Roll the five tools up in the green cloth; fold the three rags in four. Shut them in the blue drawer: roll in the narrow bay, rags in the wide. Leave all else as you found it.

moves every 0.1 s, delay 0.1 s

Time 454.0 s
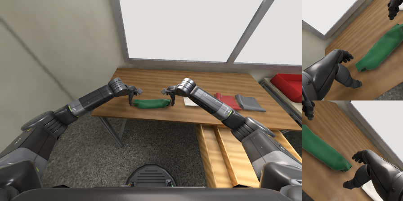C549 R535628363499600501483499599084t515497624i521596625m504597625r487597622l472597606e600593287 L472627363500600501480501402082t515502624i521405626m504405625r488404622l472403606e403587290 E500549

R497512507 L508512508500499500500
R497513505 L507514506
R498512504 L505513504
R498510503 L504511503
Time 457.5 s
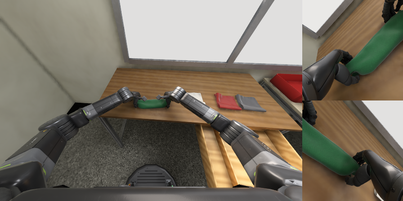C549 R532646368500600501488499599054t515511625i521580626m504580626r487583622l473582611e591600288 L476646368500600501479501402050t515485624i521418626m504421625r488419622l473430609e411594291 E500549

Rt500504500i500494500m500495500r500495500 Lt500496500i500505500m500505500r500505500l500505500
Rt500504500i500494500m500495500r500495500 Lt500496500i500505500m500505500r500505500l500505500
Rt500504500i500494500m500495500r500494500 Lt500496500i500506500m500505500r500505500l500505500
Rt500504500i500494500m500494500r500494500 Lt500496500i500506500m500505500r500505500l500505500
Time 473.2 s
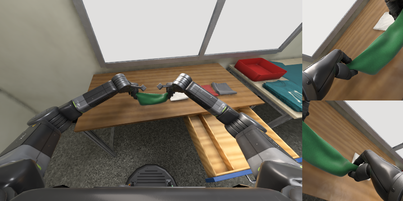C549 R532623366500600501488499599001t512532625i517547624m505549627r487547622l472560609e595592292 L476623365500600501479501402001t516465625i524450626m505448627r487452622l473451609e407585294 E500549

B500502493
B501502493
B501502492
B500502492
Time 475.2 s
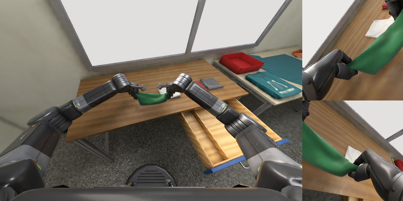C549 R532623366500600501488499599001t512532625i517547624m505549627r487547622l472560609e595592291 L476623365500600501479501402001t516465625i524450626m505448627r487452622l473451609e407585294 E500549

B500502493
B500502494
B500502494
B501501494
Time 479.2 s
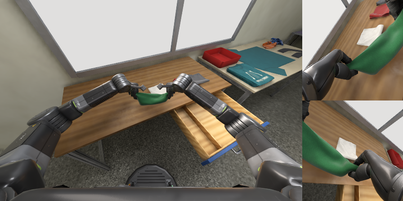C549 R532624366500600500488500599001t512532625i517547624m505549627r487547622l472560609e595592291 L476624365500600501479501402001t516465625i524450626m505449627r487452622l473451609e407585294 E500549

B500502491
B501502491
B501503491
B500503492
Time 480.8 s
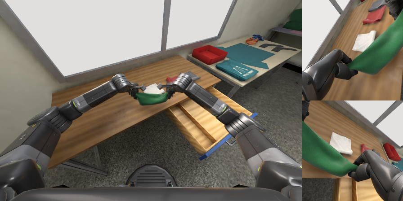C549 R532623366500600501488499599001t512532625i517547624m505549627r487547622l472560609e595592292 L476623365500600501479501402001t516465625i524450626m505449627r487452622l473451609e407585294 E500549

B500501496
B500501497
B500501497
hold
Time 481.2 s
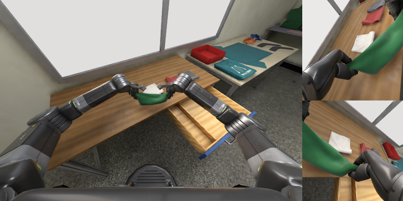C549 R532623366500600501488499599001t512532625i517547624m505549627r487547622l472560609e595592292 L476623365500600501479501402001t516465625i524450626m505449627r487452622l473451609e407585294 E500549

B500500499
hold
B500500499
B500501496
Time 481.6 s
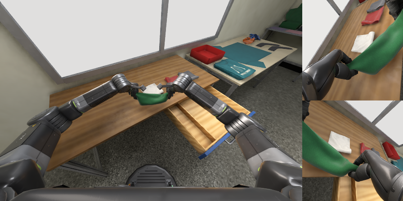C549 R532623366500600501488499599001t512532625i517547624m505549627r487547622l472560609e595592292 L476623365500600501479501402001t516465625i524450626m505449627r487452622l473451609e407585294 E500549

B500502494
B500502495
hold
hold
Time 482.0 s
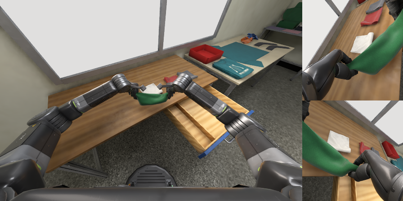C549 R532623366500600501488499599001t512532625i517547624m505549627r487547622l472560609e595592292 L476623365500600501479501402001t516465625i524450626m505449627r487452622l473451609e407585294 E500549

B500500499
B501500498
B501501497
B500501497
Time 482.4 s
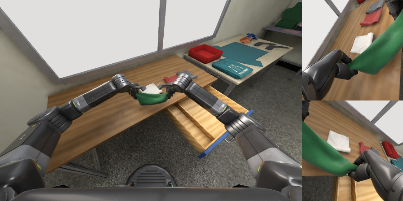C549 R532623366500600501488499599001t512532625i517547624m505549627r487547622l472560609e595592292 L476623365500600501479501402001t516465625i524450626m505449627r487452622l473451609e407585294 E500549

B500501497
B500501496
B500501495
B500501495
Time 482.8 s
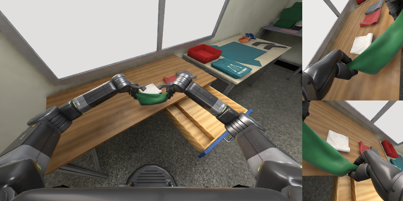C549 R532623366500600501488499599001t512532625i517547624m505549627r487547622l472560609e595592291 L476623365500600501479501402001t517465625i524450626m505449627r487452622l473451609e407585294 E500549

B500502494
B500502494
B500502493
B501502493
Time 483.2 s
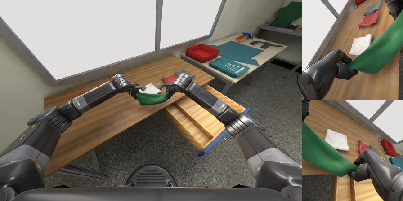C549 R532623366500600501488499599001t512532625i517547624m505549627r487547622l472560609e595592292 L476623365500600501479501402001t517465625i524450626m505449627r487452622l473451609e407585294 E500549

B501502493
B500502493
B500502492
B500502491
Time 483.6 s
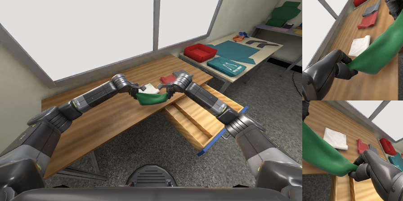C549 R532624366500600500488500599001t512532625i517547624m505549627r487547622l472560609e595592291 L476624365500600501479501402001t517465625i524450626m505449627r487452622l473451609e407585294 E500549

B501502491
B501502492
B500502492
B500503491
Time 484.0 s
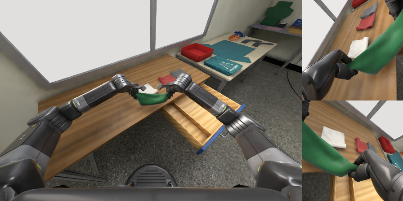C549 R532623366500600501488499599001t512532625i517547624m505549627r487547622l472560609e595592292 L476623365500600501479501402001t517465625i524450626m505449627r487452622l473451609e407585294 E500549

B500503491
B501502491
B501502491
B500503491
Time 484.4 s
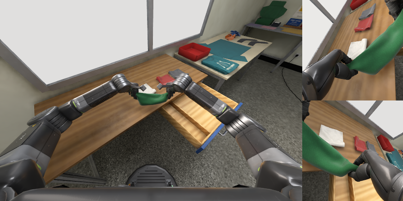C549 R532623366500600501488499599001t512532625i517547624m505549627r487547622l472560609e595592292 L476623365500600501479501402001t517465625i524450626m505449627r487452622l473451609e407585294 E500549

B500503492
B500502492
B501502491
B501502491
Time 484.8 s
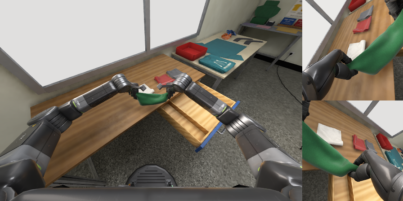C549 R532623366500600501488499599001t512532625i517547624m505549627r487547622l472560609e595592292 L476623365500600501479501402001t517465625i524450626m505449627r487452622l473451609e407585294 E500549

B500502492
B500502493
B500502493
B500502493
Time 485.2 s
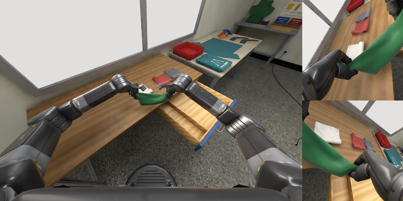C549 R532623366500600501488499599001t512532625i517547624m505549627r487547622l472560609e595592291 L476623365500600501479501402001t517465625i524450626m505449627r487452622l473451609e407585294 E500549

B500502494
B501502494
B501501494
B500501495
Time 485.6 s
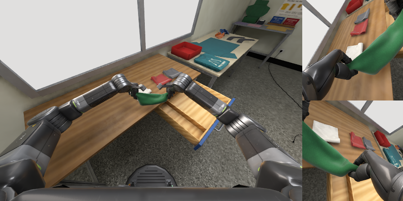C549 R532623366500600501488499599001t512532625i517547624m505549627r487547622l472560609e595592292 L476623365500600501479501402001t517465625i524450626m505449627r487452622l473451609e407585294 E500549

B500501496
B500501496
B500501496
B500501497
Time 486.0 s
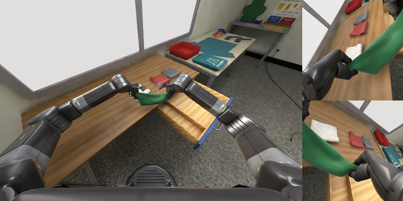C549 R532623366500600501488499599001t512532625i517547624m505549627r487547622l472560609e595592291 L476623365500600501479501402001t517465625i524450626m505449627r487452622l473451609e407585294 E500549

B500501498
B500501498
hold
hold
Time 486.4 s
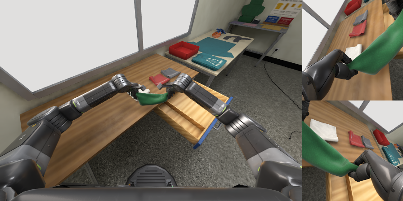C549 R532623366500600501488499599001t512532625i517547624m505549627r487547622l472560609e595592292 L476623365500600501479501402001t517465625i524450626m505449627r487452622l473451609e407585294 E500549

B500500498
B500501495
B501501494
hold
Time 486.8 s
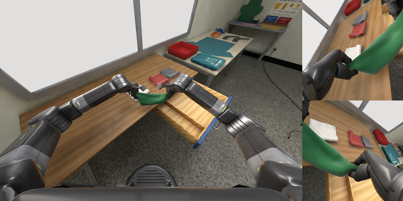C549 R532623366500600501488499599001t512532625i517547624m505549627r487547622l472560609e595592292 L476623365500600501479501402001t517465625i524450626m505449627r487452622l473451609e407585295 E500549

hold
B500501500
B500501499
B500501498
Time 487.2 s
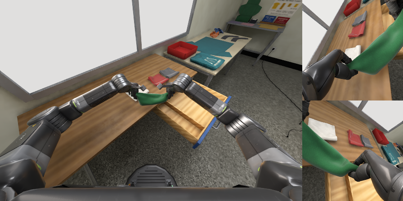C549 R532623366500600501488499599001t512532625i517547624m505549627r487547622l472560609e595592291 L476623365500600501479501402001t517465625i524450626m505449627r487452622l473451609e407585294 E500549

B500501497
B500501496
B500501496
B500501495
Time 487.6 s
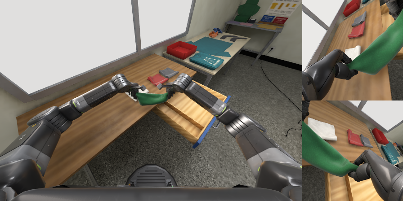C549 R532623366500600501488499599001t512532625i517547624m505549627r487547622l472560609e595592291 L476623365500600501479501402001t517465625i524450626m505449627r487452622l473451609e407585294 E500549

B500501495
B500501494
B500502494
B500502494
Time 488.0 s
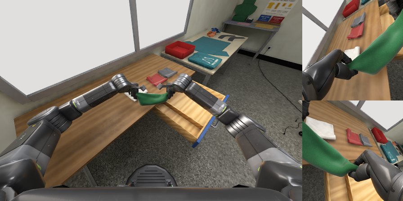C549 R532623366500600501488499599001t512532625i517547624m505549627r487547622l472560609e595592292 L476623365500600501479501402001t517465625i524450626m505449627r487452622l473451609e407585294 E500549

B501502493
B501502493
B500502493
B500502492
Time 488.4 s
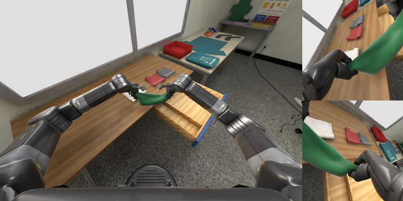C549 R532623366500600501488499599001t512532625i517547624m505549627r487547622l472560609e595592292 L476623365500600501479501402001t517465625i524450626m505449627r487452622l473451609e407585294 E500549

B500502491
B500502492
B501502492
B501502491
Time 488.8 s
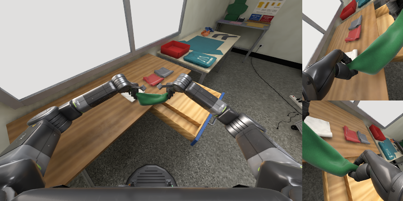C549 R532623366500600501488499599001t512532625i517547624m505549627r487547622l472560609e595592292 L476623365500600501479501402001t517465626i524450626m505449627r487452622l473451609e407585294 E500549

B500503491
B500503491
B501502491
B501502491
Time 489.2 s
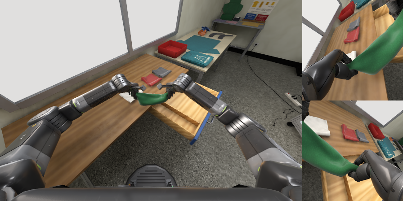C549 R532623366500600501488499599001t512532625i517547624m505549627r487547622l472560609e595592291 L476623365500600501479501402001t517465626i524450626m505449627r487452622l473451609e407585294 E500549

B500502492
B500502492
B500503491
B500503491
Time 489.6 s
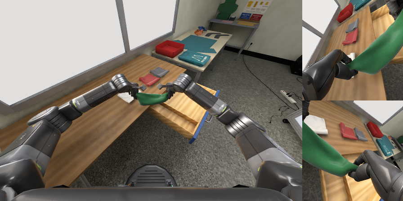C549 R532623366500600501488499599001t512532625i517547624m505549627r487547622l472560609e595592291 L476623365500600501479501402001t517465626i524450626m505449627r487452622l473451609e407585294 E500549

B500502492
B501502492
B501502492
B500502493
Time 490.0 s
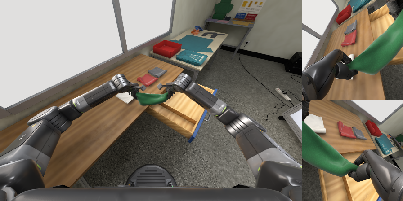C549 R532623366500600501488499599001t512532625i517547624m505549627r487547622l472560609e595592292 L476623365500600501479501402001t517465626i524450626m505449627r487452622l473451609e407585294 E500549

B500502493
B500502493
B500502494
B501501495
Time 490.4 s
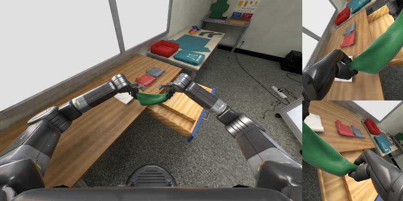C549 R532623366500600501488499599001t512532625i517547624m505549627r487547622l472560609e595592291 L476623365500600501479501402001t517465626i524450626m505449627r487452622l473451609e407585294 E500549

B501501495
B500501495
B500501496
B500501496
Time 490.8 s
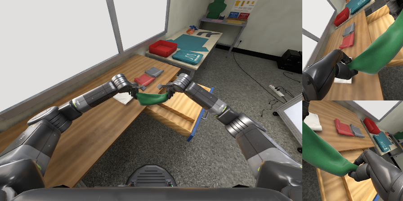C549 R532624366500600500488500599001t512532625i517547624m505549627r487547622l472560609e595592291 L476624365500600501479501402001t517465626i524450626m505449627r487452622l473451609e407585294 E500549

B500501497
B500501498
B500501498
hold
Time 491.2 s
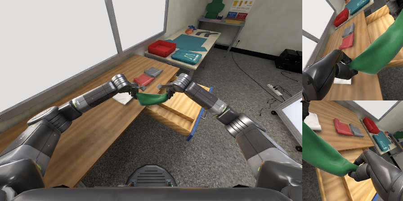C549 R532623366500600501488499599001t512532625i517547624m505549627r487547622l472560609e595592292 L476623365500600501479501402001t517465626i524450626m505449627r487452622l473451609e407585294 E500549

hold
B500500499
B500501495
B501502493
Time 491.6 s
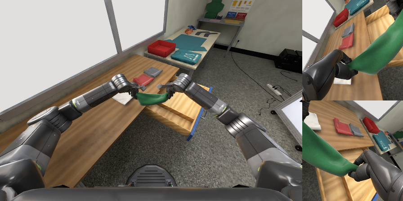C549 R532623366500600501488499599001t512532625i517547624m505549627r487547622l472560609e595592291 L476623365500600501479501402001t517465626i524450626m505449627r487452622l473451609e407585295 E500549

hold
hold
B500500499
hold
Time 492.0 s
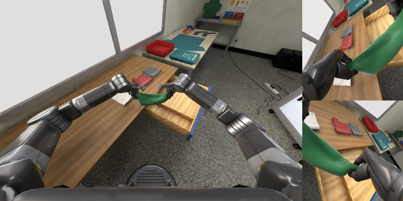C549 R532623366500600500488500599001t512532625i517547624m505549627r487548622l472560609e595592291 L476624365500600501479501402001t517465626i524450626m505449627r487452622l473451609e407585294 E500549

B500500498
B500501497
B500501496
B500501496
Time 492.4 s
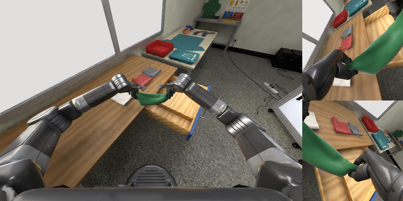C549 R532623366500600501488499599001t512532625i517547624m505549627r487548622l472560609e595592292 L476623365500600501479501402001t517465626i524450626m505449627r487452622l473451609e407585294 E500549

B500501496
B500501496
B500502495
B500502494
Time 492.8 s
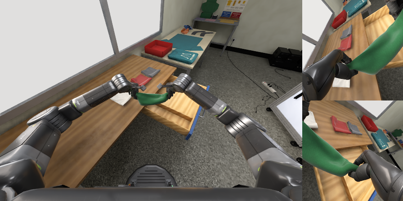C549 R532623366500600501488499599001t511532625i517547624m505549627r487548622l472560609e595592292 L476623365500600501479501402001t517465626i524450626m505449627r487452622l473451609e407585294 E500549

B500502494
B500502494
B501502493
B501502492
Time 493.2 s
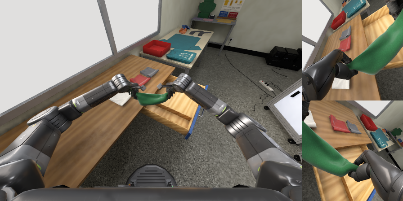C549 R532623366500600501488499599001t511532625i517547624m505549627r487548622l472560609e595592292 L476623365500600501479501402001t517465626i524450626m505449627r487453622l473451609e407585294 E500549

B500502492
B500502492
B501502492
B501502492
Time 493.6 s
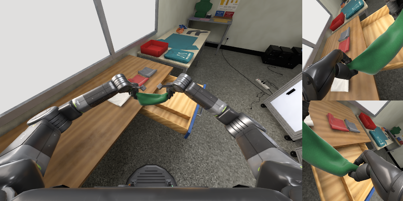C549 R532623366500600501488499599001t511532625i517547624m505549627r487548622l472560609e595592291 L476623365500600501479501402001t517465626i524450626m505449627r487453622l473451609e407585294 E500549

B500502491
B500502491
B500502491
B500503491
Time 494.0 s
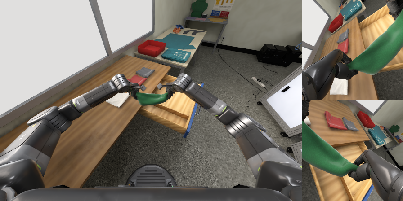C549 R532623366500600501488499599001t511532625i517547624m505549627r487548622l472560609e595592291 L476623365500600501479501402001t517465626i524450626m505449627r487453622l473451609e407585294 E500549

B501503491
B501502491
B500502492
B500503492
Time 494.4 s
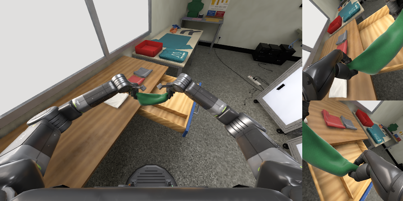C549 R532623366500600501488499599001t511532625i517547624m505549627r487548622l472560609e595592292 L476623365500600501479501402001t517465626i524450626m505449627r487453622l473451609e407585294 E500549

B500502492
B501502491
B501502491
B500502492
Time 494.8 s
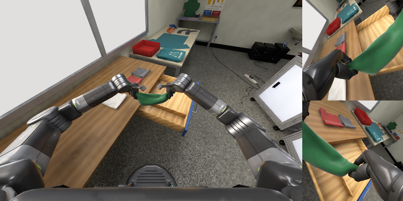C549 R532623366500600501488499599001t511532625i517547624m505549627r487548622l472560609e595592292 L476623365500600501479501402001t517465626i524450626m505449627r487453622l473451609e407585295 E500549

B500502493
B500502493
B500502493
B500502494
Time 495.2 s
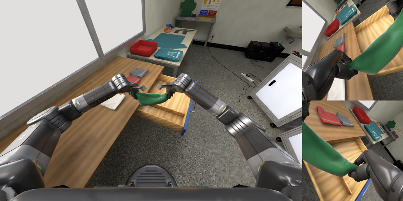C549 R532623366500600501488499599001t511532625i517547624m505549627r487548622l472560609e595592291 L476623365500600501479501402001t517465626i524450626m505449627r487453622l473451609e407585294 E500549

B501502494
B501501495
B500501495
B500501495
